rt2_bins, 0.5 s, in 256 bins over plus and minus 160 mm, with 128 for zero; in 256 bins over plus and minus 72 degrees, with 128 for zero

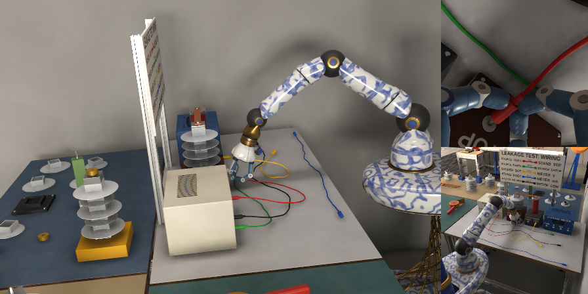R 698 21 31, 40 7 -92, -37 93 -9, 7, tips 0 -14 132, 7 8 131, -5 8 130. Base. Camera 457 1716 787, 15 -93 -34, -99 -13 -9

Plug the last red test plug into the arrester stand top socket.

0 130 130 138 131 110 125 255 128 128 128 128 128 128 128 128 128 128 128 128
